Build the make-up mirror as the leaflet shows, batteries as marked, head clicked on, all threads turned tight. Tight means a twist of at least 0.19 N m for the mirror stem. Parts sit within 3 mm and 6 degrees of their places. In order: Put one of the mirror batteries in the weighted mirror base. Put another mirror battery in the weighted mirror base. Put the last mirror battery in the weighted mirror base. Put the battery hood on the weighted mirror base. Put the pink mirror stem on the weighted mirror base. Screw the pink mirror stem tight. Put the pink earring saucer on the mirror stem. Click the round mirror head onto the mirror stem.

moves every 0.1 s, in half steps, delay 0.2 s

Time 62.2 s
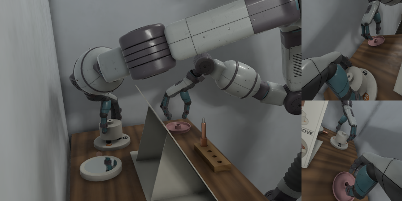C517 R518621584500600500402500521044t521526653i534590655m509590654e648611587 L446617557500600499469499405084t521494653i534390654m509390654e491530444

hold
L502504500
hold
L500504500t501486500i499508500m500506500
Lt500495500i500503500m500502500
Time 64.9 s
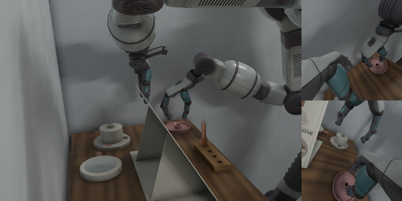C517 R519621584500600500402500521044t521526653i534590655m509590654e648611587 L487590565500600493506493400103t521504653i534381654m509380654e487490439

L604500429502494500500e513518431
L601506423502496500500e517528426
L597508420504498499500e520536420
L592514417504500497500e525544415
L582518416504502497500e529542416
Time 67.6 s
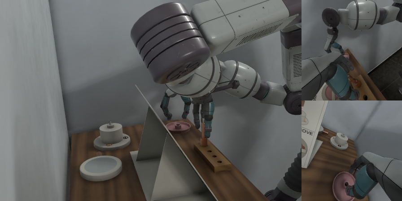C517 R518621584500600500402500521044t521526653i534590655m509590654e648611587 L536615526501600500510500400066t521485653i534400654m509398654e501519398

L500530500t500492500i500504500m500505500e506522501
Lt500498500i500503500m500505500e504510499
L500504500t500498500
Lt500501500i500501500m500501500
Lt500494499i500503500m500503499
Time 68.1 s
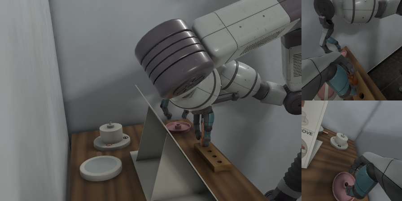C517 R518621584500600500402500521044t521526653i534590655m509590654e648611587 L536624526501600500510500400044t521474653i534411654m509410654e503527399

Lt500498500i500502500m500502500
Lt500496500i500504500m500505500
Li500504500
Lt500497500i500504500m500505500
Lt500497500i500504500m500505500
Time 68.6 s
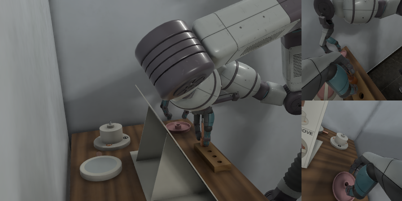C517 R519621584500600500402500521044t521526653i534590655m509590654e648611587 L536624526500600500510500400036t521471653i534414654m509415654e503527399

Lt500497500i500504500m500505500
Lt500497500i500504500m500505500
Lt500496500i500504500m500505500
Lt500496500i500504500m500505500
Lt500496500i500504500m501500500
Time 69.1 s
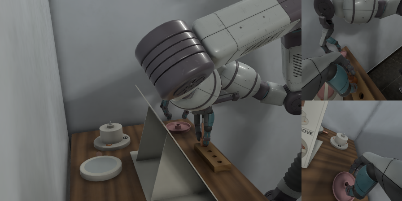C517 R519621584500600500402500521044t521526653i534590655m509590654e648611587 L536624526501600500510500400025t522467653i534421654m509422654e503527399

Lt500501500i500504500
Li500502500m500499500
Lt500494498m499505498
Lt501488498i499504499m499507498
L500498500t501490498
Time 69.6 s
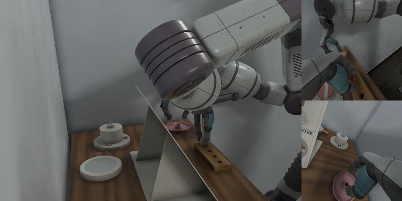C517 R519621584500600500402500521044t521526653i534590655m509590654e648611587 L536624526501600500510500400021t522465653i534425655m509423655e503527399

L500480500t500490498i499505498
L498460502500498500500m500506498
L486450516500488498500t500488497i499506498m500507497e491476506
L473450533499476494500e489488518
L448452557498466490500t500486496i499507498m500508497e480492538
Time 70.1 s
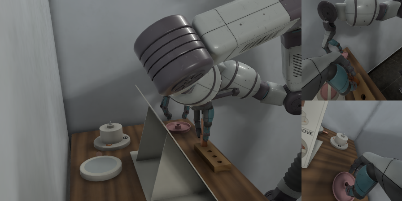C517 R518621584500600500402500521044t521526653i534590655m509590654e648611587 L536618526501600500511500401017t522463653i534425654m509425655e503525398

L425454575498460490500t501484496e473492557
L409458581498458490500e470490565
L401462576497456492500m499509497e472490565
L395466567495454495500t500485496e475492563
L390466560495452497500e479492560
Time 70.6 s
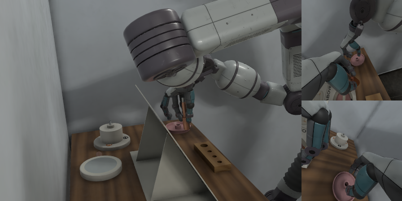C517 R518621584500600500402500521044t521526653i534590655m509590654e648611587 L519606543510600500543496410017t522462653i534425654m509425655e497521409

L384470551496450499500e483492557
L379474543494448503500e483492559
L376478534495446505500e487496557
L374482526495444507500e489496556
L373486514495442509500e490496554
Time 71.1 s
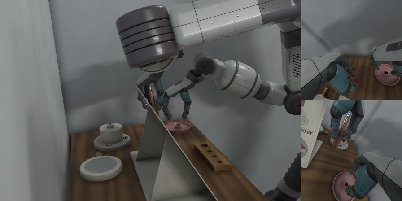C517 R519621584500600500402500521044t521526653i534590655m509590654e648611587 L489598557513599501578490438017t522462653i534425654m509425655e491519425

L375492503494442511500e492498554
L384496494494446513500e493502548
L397500490496452515500e496504541
L423510486498464512500e498510529
L449512488498476511500e499508520
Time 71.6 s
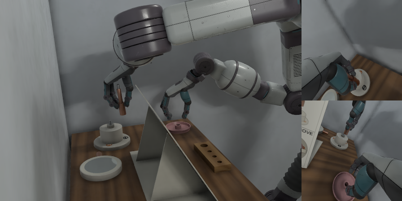C517 R518621584500600500402500521044t521526653i534590655m509590654e648611587 L457594559506600502599495485017t522462653i534425654m509425655e489518439

L474510492499488506500
L493504497499496504500
hold
hold
hold
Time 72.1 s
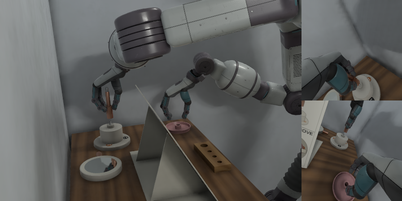C517 R518621584500600500402500521044t521526653i534590655m509590654e648611587 L447596558500600501600500501017t522462653i534425654m509425655e488520444

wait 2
L498502500498500500500
L498504500496500501500
L498508500496500501500
L498510500
L500516500
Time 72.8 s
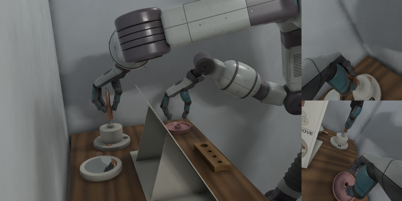C517 R519621584500600500402500521044t521526653i534590655m509590654e648611587 L447597557499600500600501500017t522462653i534425654m509425655e488520445

L500520500
L500522500
L500518500
hold
hold
